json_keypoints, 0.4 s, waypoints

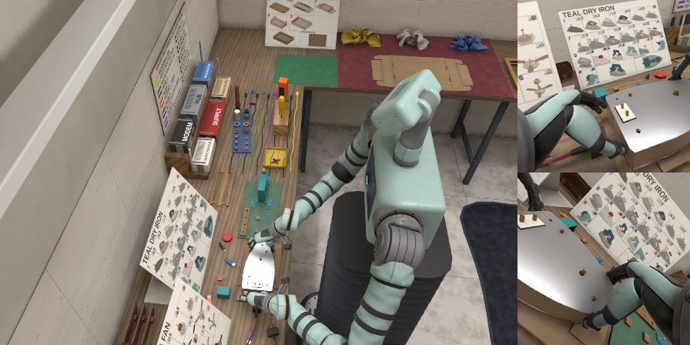R 393 -25 55, 1 5 -100, 100 0 1, 63, tips 10 1 105, 19 81 106, 4 73 106. L 390 155 55, 5 -57 -82, -100 -8 0, 64, tips 12 -1 104, 20 -78 105, 5 -77 105. Base. Camera 275 881 1487, 9 -67 -74, -99 -12 -1
{"right": {"points": [392.1, -30.7, 174.4, 351.6, -25.3, 54.2, 434.5, -25.0, 54.9], "thumb": [10.3, 1.3, 104.6], "index": [19.0, 80.9, 106.4], "middle": [3.7, 72.7, 105.7]}, "left": {"points": [384.5, 223.1, 154.1, 348.2, 151.5, 55.5, 432.3, 158.6, 55.5], "thumb": [12.5, -0.7, 104.2], "index": [20.1, -77.9, 105.3], "middle": [5.3, -77.5, 105.0]}, "base": [0.0, 0.0, 0.000]}

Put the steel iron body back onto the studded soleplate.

{"right": {"points": [391.2, -28.0, 172.7, 358.0, -22.1, 52.6, 426.0, -21.5, 53.1], "thumb": [16.3, 19.3, 104.6], "index": [19.5, 74.9, 107.5], "middle": [5.3, 62.5, 104.0]}, "left": {"points": [384.9, 220.0, 152.7, 350.6, 147.9, 54.5, 430.9, 154.5, 54.6], "thumb": [19.5, -3.7, 105.2], "index": [22.4, -76.5, 105.7], "middle": [5.3, -77.7, 105.0]}, "base": [0.0, -0.1, 0.000]}
